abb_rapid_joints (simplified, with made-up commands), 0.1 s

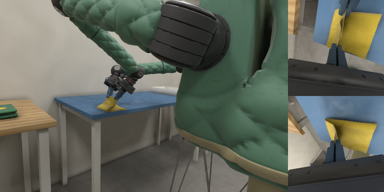R joints 89 34 -96 94 122 -67 -134, 768 1 877, -30 51 -80, -1 -84 -54, 2. L joints 113 11 -123 113 -96 89 -89, 676 2 877, 31 51 -80, -1 -84 -54, 2. Torso joints 581. Base. Camera -145 581 1040, 70 -70 -14, -70 -71 4
T_ROB_R: MoveAbsJ [88.6,33.9,-96.3,93.7,122.1,-67.1,-134.0], v10, fine, tool0;
T_ROB_R: g_MoveTo 2.3;
T_ROB_L: MoveAbsJ [112.9,11.4,-123.2,113.1,-95.7,89.1,-88.7], v10, fine, tool0;
T_ROB_L: g_MoveTo 2.2;
Set_torso [580.9];
Set_base [0.0,0.0,0.0];

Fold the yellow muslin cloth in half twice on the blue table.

T_ROB_R: MoveAbsJ [85.9,36.4,-94.5,94.0,123.9,-65.5,-138.3], v150, fine, tool0;
T_ROB_R: g_MoveTo 3.4;
T_ROB_L: MoveAbsJ [112.1,7.5,-124.0,110.4,-94.6,91.9,-88.9], v200, fine, tool0;
T_ROB_L: g_MoveTo 0.0;
Set_base [0.1,0.0,0.0];
